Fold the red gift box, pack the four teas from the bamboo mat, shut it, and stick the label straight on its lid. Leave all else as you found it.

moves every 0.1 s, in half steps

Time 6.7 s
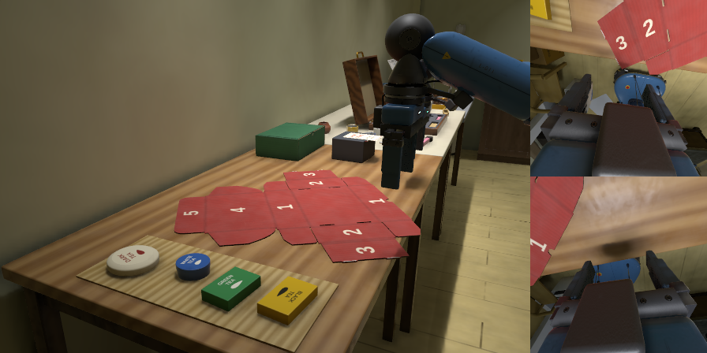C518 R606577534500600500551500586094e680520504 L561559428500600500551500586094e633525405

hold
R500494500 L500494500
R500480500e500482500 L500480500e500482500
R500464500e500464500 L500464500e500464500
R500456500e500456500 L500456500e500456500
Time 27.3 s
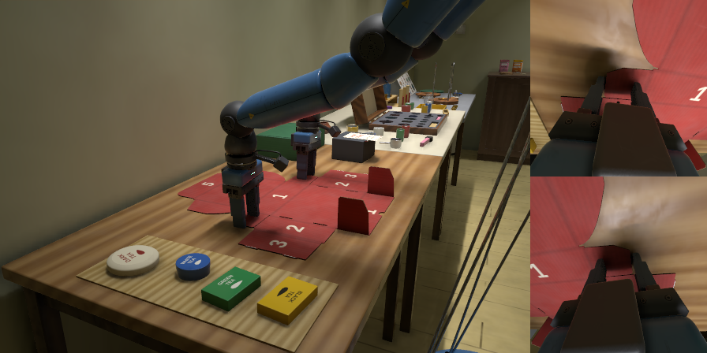C518 R533596547496600493548508588050e598500518 L492596471504600507547492588050e550502428

R498502491 L502504507
R496502491 L504504509
R495500495 L504502509
R497494497 L504496507
R497486497 L504486507
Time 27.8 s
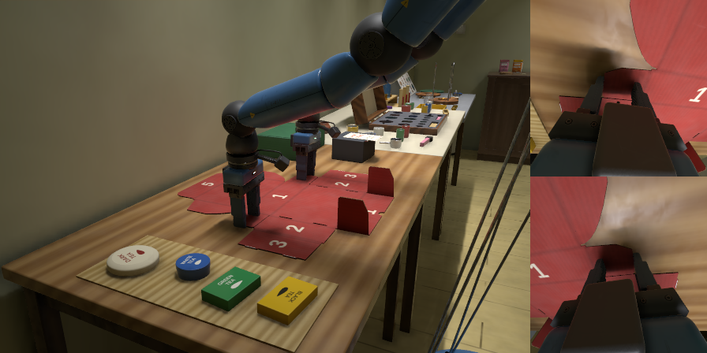C518 R532596546497600494548507588051e598501517 L492596471503600506548493588051e550502429

R498474493 L504474507
R497464489 L506464510
R494460484493500504500 L509458513509500496500
R489458480485498508500 L512458518515500492500
R488462476483498510500 L513462522517500490500
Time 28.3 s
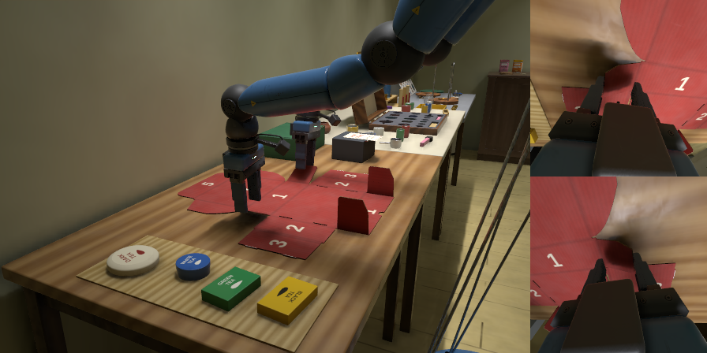C518 R531587544494599490547512587051e603505516 L493587474506599511547488587051e554505426

R489468478483500510500 L511468522517500490500
R502490501483500508500 L501490498515500490500
R514516526486500507500 L486516474513500491500
R515534531491500504500 L483534471509500496500
R511542520 L489540480
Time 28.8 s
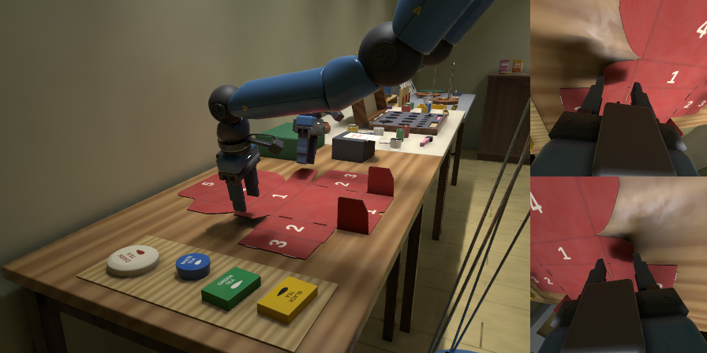C518 R533587546488597477546526585050e604504520 L492587472513597523546474585050e552505422

R504536507 L498538493500500500500
R499526496 L501528502
R495512488 L506512510
R492500485 L508498515
R490482485498500501500 L510480517502500499500
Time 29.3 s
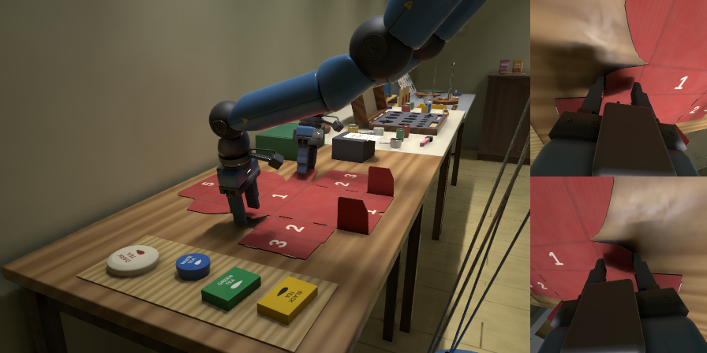C518 R532593545488597477546526585051e601501521 L493593473513597522546474585051e549503424

R491466481495500505500 L512466518507500498500
R489458472488500507500 L516460525512500495500
R483456464483500508500 L520456534517500490500
R476462456483500510500 L524462544517500490500
R472472449485500508500 L526472550515500492500
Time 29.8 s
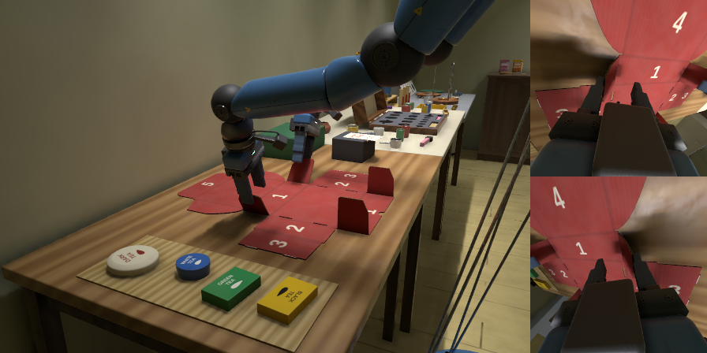C518 R528583537482593467544538581050e605505518 L497583481518593533544462581050e553506423

R472486449491500504500 L528486551510500494500
R474500450 L528500551
R476514452 L525514546
R478524459 L522524541
R482530468 L518532532
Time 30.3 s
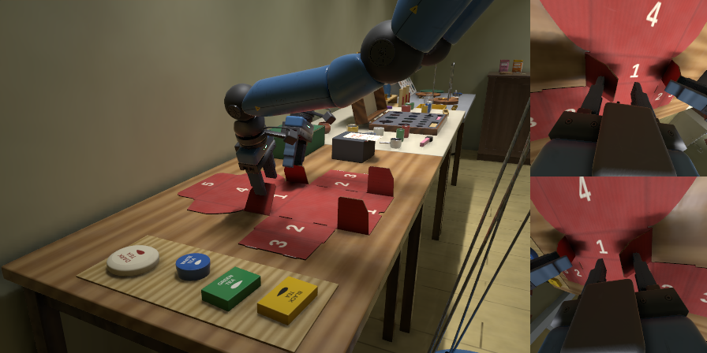C518 R521584523480591463543542580050e601504514 L504584494520591537543458580050e554504428

R488534476 L514534525
R492534483 L508532515
R496528493 L504528507
R499516498 L503516503
hold
